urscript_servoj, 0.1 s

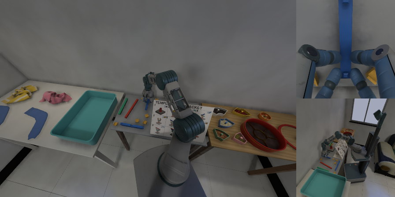R joints 41 -52 55 77 0 48 -9, 651 -28 792, 0 0 -100, 95 32 0, 26, tips 0 -22 156, 22 0 156, 0 23 156, -22 0 156. Torso joints 582. Base. Head -15 48. Camera 17 143 1552, 65 -17 -74, -26 -97 0
servoj([0.7225, -0.8993, 0.9516, 1.3430, 0.0078, 0.8448, -0.1513])
rq_move(214)
set_thumb([0.000, -0.022, 0.156])
set_index([0.022, 0.000, 0.156])
set_middle([0.000, 0.023, 0.156])
set_ring([-0.022, 0.000, 0.156])
set_torso([0.582])
set_base([0.000, 0.000, 0.0000])
set_head([-0.2631, 0.8365])

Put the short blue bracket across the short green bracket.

servoj([0.7705, -0.9222, 0.8377, 1.4114, 0.0066, 0.8918, -0.1758])
rq_move(238)
set_thumb([0.000, -0.013, 0.151])
set_index([0.006, 0.000, 0.149])
set_middle([0.000, 0.008, 0.149])
set_ring([-0.008, 0.000, 0.149])
set_base([0.000, 0.000, 0.0003])
